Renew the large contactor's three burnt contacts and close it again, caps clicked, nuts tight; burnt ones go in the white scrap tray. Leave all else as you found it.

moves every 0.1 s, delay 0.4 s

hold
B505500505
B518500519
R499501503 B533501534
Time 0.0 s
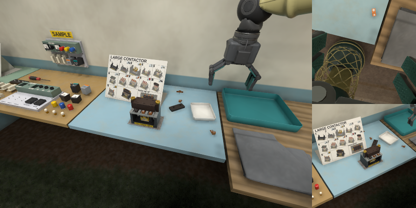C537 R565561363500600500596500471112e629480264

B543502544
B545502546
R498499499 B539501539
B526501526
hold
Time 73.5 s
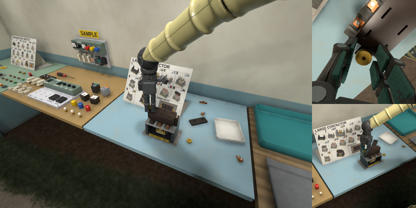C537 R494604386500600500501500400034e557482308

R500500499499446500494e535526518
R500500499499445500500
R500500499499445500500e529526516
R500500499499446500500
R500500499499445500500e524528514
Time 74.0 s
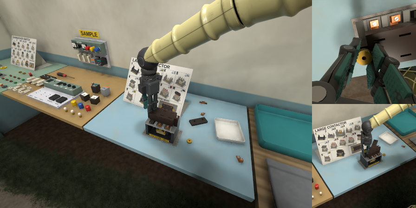C537 R493604386500600500567500426021e571489314

R500500499499445500500
R500500499499446500500e520527513
R500500499499446500500
R500500499499446500500e515526511
R500500499499445500500e514527511
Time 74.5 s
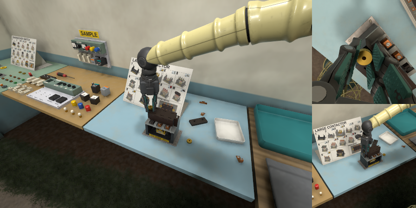C537 R493604386500600500598500521021e586503322

R500500499499446500500e512526510
R500500499499448500500
R500500499499448500500e509522508
R499500499499449500500e508523508
R499500499499448500500e506521507
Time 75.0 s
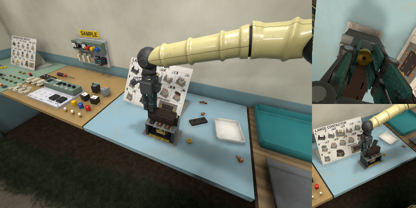C537 R493604386500600500530500595021e595517328

R499500499499448499500e505520507
R499500499499448499500
R499500499499448500500e505518505
R500499499499448500500e505519505
R500500499499448500500e504518505
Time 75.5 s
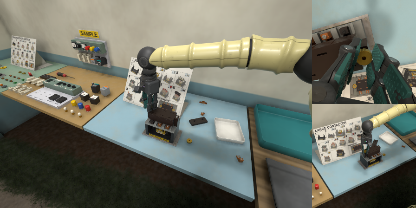C537 R493603387500600500437500577021e599528332

R499500499499449500500
R499499499500456500500e503513503
R499498499500466500500
R499498499499480500500
R499499499500493500500
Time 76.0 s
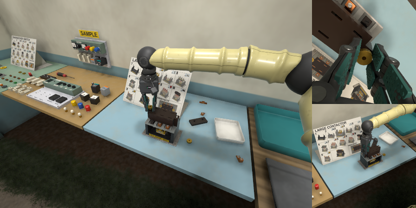C537 R493603387500600500401500489021e602538335

hold
hold
R500496500499500500500
R499492500499501500500
R498485501500506500500e498494499
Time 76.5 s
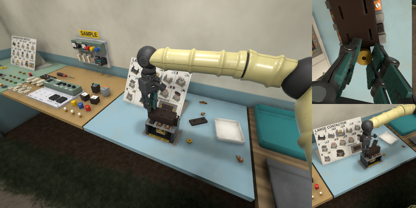C537 R493603386500600500420500440021e602542336

R496480502500513500500e495490499
R491481504500526500500e489485499
R486488505500538500500e485483499
R484495506501545500500e482483500
R484500507501548500500e481484501
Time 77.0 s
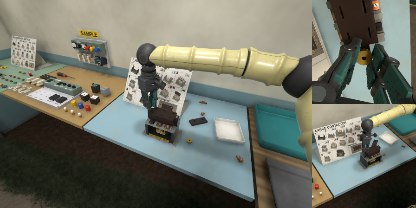C537 R493599387500600500418500443021e602540336

R484507506501550500500e481487501
R483513507501551500500e479490502
R483523507500549500500e479496504
R483532507500549500500e479499505
R484539506501550500500e479502506
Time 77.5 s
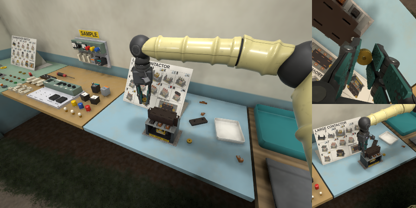C537 R486594390500600499401500511021e593532336

R484543506501549500500e479504506
R485545506501544500500e478508507
R488545505501536500500e481511507
R493544502501523501500e486514508
R497539501501511501500e493516507
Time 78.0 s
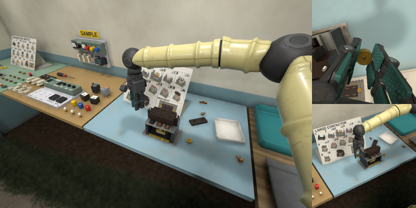C537 R477609393500600499452501588021e581530338

R500531500501504500500e497515506
R500523499
R499513499500500500500
R499506500
hold
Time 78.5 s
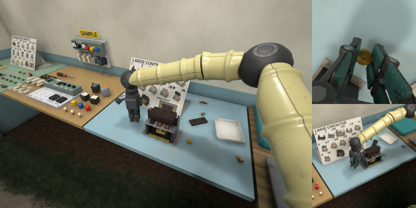C537 R471633395500600499507501600021e572536342

hold
R500501500500500500540
R500500500500500500540
R500498500500500500540
R500494500501500500533
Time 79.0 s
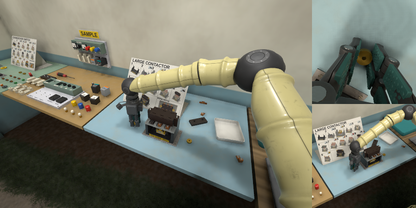C537 R471640395500600500508500600021e571540344

R500484500
R500473499e503487495
R500463499e504484494
R500457499e504480492
R502453499e504478491
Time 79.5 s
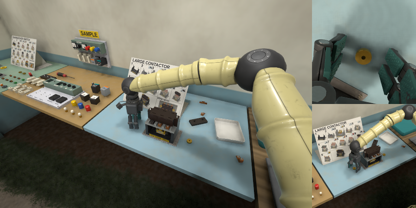C537 R471639395500600500509500600075e571539343

R505454498499501500500e506478490
R513454495499504500500e514476487
R524457490500507500500e523474483
R536466484500509500500e534475480
R545476480500512500500e542478477
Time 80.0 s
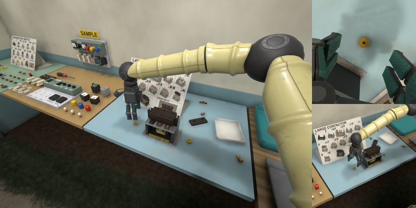C537 R471618395500600501508499600080e573529339

R549487479499513500500e545483476
R550496479499513500500e544487476
R544503482499512500500e537492479
R536509485499510499500e530497484
R523518490499506499500
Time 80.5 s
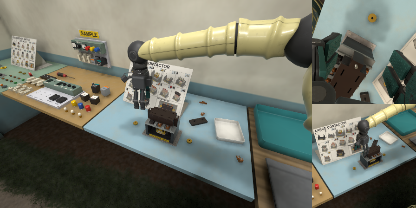C537 R487598389500600501523499597080e589515329

R512526495
R504528498499501500500
R501524500e500511507
R500516500e500508505
R499508499e499504503
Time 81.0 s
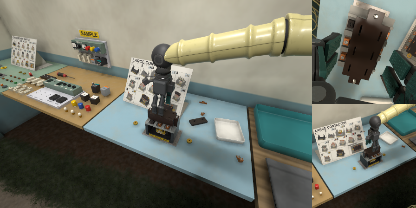C537 R508601380500600501541499591080e607511319

R499503499e499501501
hold
hold
hold
R500500501500500500474
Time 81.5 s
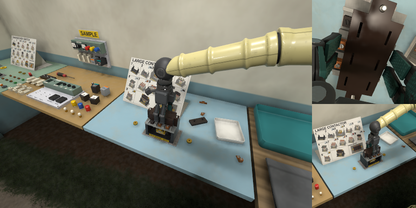C537 R509611379500600500542500591080e608516322

hold
R499500501
hold
R500498500
R500496500501500499492
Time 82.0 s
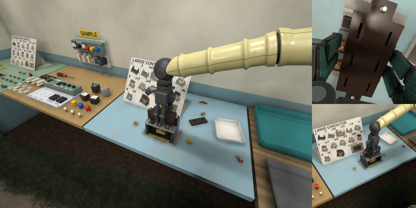C537 R509612379500600500542500591070e608516322

R500489500
R499482500500500500500e502495496
R499475500e503493494
R500472500e502490493
R500468500e501489492
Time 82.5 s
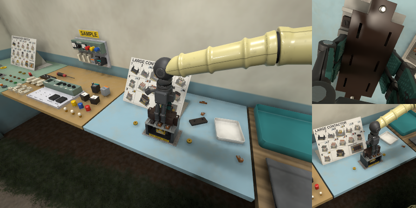C537 R509611379500600501542499591060e607515322

R499469500
R497473501
R492479503
R481486508e483497507
R470492514e473502514
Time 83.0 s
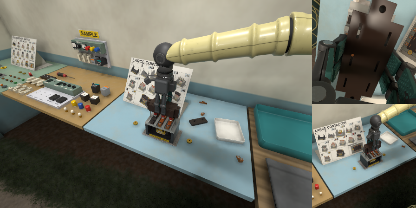C537 R509596379500600500542500591060e608510318

R460497519e462503519
R453501521e455506522
R449506523e451509522
R449512524e450513522
R449522523e450519522
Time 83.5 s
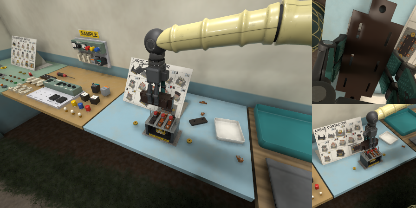C537 R499588384500600500542500591060e600507320

R449531523e449525522
R449539523e448531521
R450544523e448534519
R451548523e447538517
R455547521e450539513
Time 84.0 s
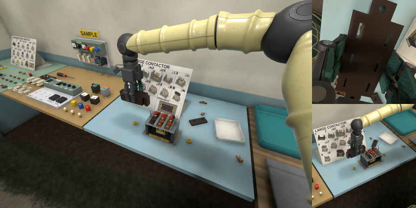C537 R471596397501600499542501591060e573514332

R464545516e458537510
R475541512e471532507
R487533507
R496524502
R500513500
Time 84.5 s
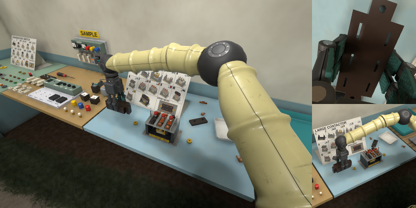C537 R445620409501600499542501591060e544534342

R501506499
hold
hold
R500500500
hold
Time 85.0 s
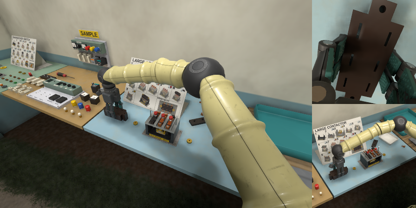C537 R440634411500600500542500591060e535546344

R500501500500500500520
hold
R500500500
hold
R500498500
R500497500
R500493500
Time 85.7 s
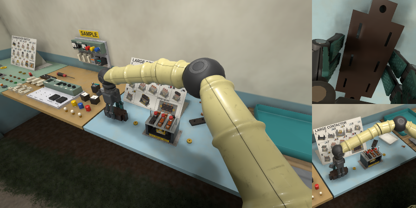C537 R440635411500600500542500591080e535546345

R500482499
R502470498e503485497
R509459495e513477495
R519452491e524469493
R534449485e538462491
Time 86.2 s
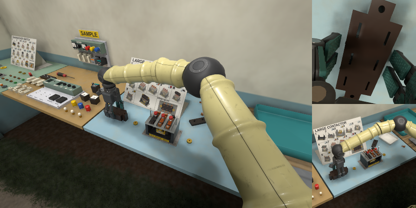C537 R440633411500600500542500591080e535545344

R545450479e550459487
R551456477e556462484
R553465475e556469483
R555478475e557476483
R556489474e556483483
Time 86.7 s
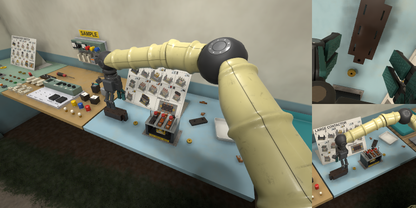C537 R448611407500600501542499591080e546530341

R555499475e553489483
R552506476e550493483
R546516479e543499486
R536524483499500499500e532505492
R523529489e519509498
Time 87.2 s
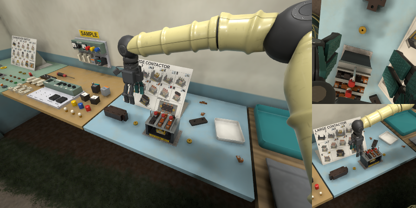C537 R477595394500600501542499591080e577513331

R511528495e508510503
R503519498e502508504
R500510499
R500503500
hold
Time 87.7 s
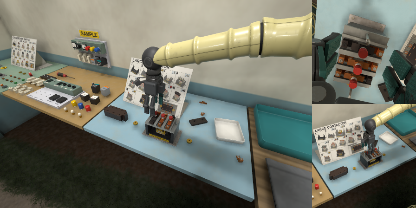C537 R499605384500600501542499591080e598513325

hold
R500500500
R500500500500500500460
R500500500500500500460
R500500500500500500460
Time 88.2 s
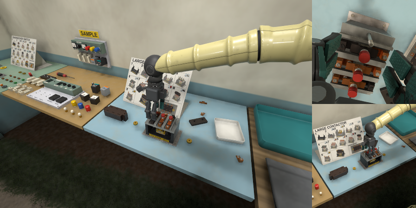C537 R500610383500600500542500591080e599516326

R500500500500500500460
R500500500500500500470
hold
hold
hold
R499499500500500500495
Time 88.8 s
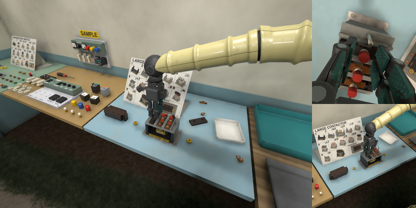C537 R500610384500600500542500591025e599516326

R499498500
R499497500
R500495499
R500496499
R500497500
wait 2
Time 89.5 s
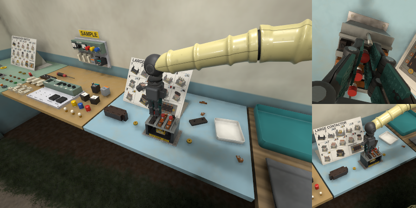C537 R500609384500600500542500591013e599515326

hold
R500498500
R500495500
R500487500
R499480499e501493495
R499475499e502492494
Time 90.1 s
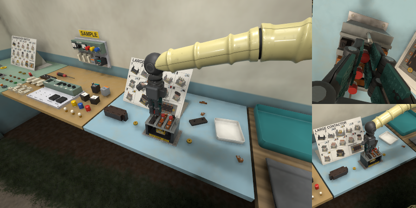C537 R500608384500600500542500591013e599515325

R499475498e501491494
R496485491e500492495
R492498483e498494497
R486514472e496496499
R482527464e493499502
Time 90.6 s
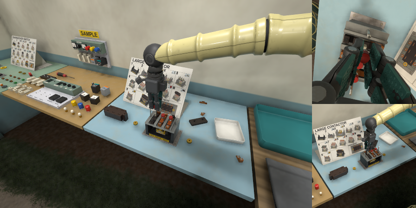C537 R500599383500600500542500591013e599512323

R482537462e491503505
R484543465e489507509
R489546475e489512512
R493545485e490515513
R497543494e492517513
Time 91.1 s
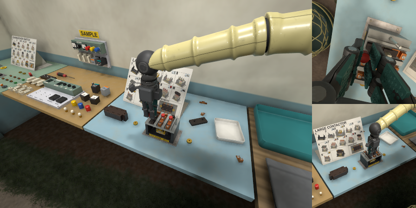C537 R493604370501600501542499591013e597509322

R499539499e493517512
R500531499e495514510
R500522499e496510507
R500512500
R500506500
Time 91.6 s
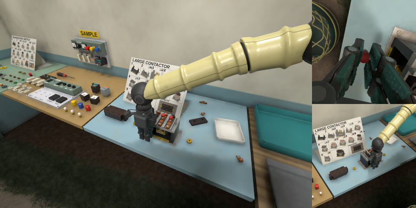C537 R489629360501600500542500591013e591515328

hold
hold
R500501500500500500516
R500499500
R500497500
R500493500
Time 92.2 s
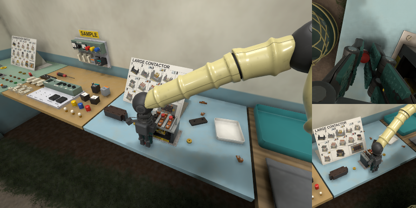C537 R489637360500600500542500591013e589520332

R500483500
R500472500e506488491
R500461500e509485488
R502454503e510483486
R505452513e511484487
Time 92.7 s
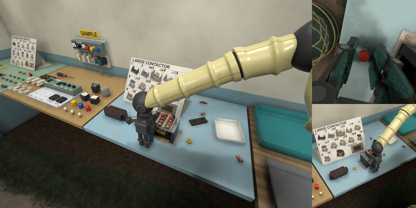C537 R489636360500600500542500591029e590519331

R510452524e512488488
R516456534e513494491
R519463541e510500495
R518480539e506505501
R514498531e503509505
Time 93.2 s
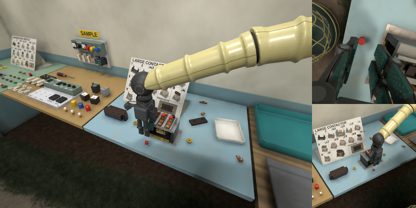C537 R490614362500600501542499591029e594510325

R508516519
R504528509
R501531503
R500527500e500513508
R500518499e501510506
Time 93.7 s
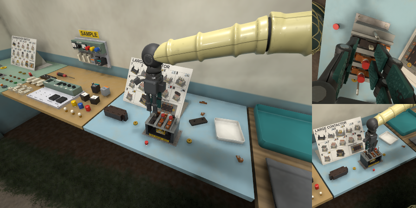C537 R499599381500600500542500591029e599511323

R500509500
R500502500
hold
hold
R500500500
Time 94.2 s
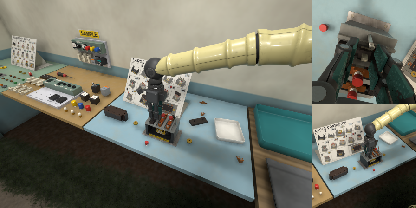C537 R500613383500600500542500591029e599517327

R500500500500500500484
hold
hold
hold
hold
R499497500500500500492
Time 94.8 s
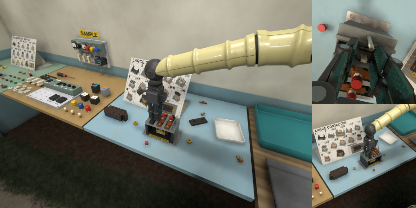C537 R500614384500600500542500591029e599517327

R499493500
R500484500
R500475499
R502468499e504489491
R505467499e507491491
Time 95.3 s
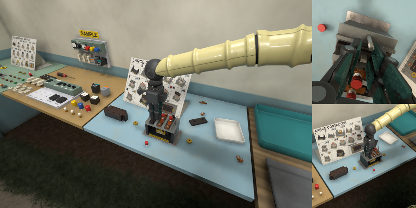C537 R500614384500600500542500591019e599517327

R516472499
R528479499
R543489497e534499481
R553496497e542504479
R558499497e544505476
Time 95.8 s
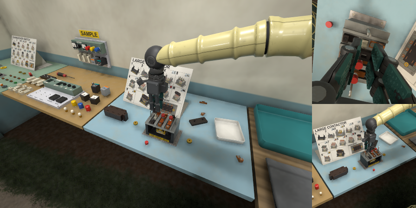C537 R501600383500600500542500591019e601512323

R559500496e542506474
R559503496e541508474
R559508497e538510475
R560518497e538515476
R560528496e537520477
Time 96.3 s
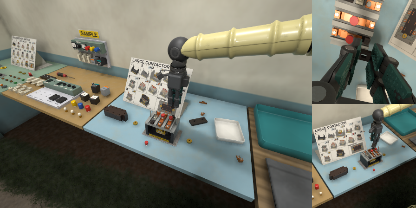C537 R525594382499600501542500591019e619511312

R559537496e535524479
R559545496e533527480
R558548497e531529480
R555545497e527527481
R544537497e520522485
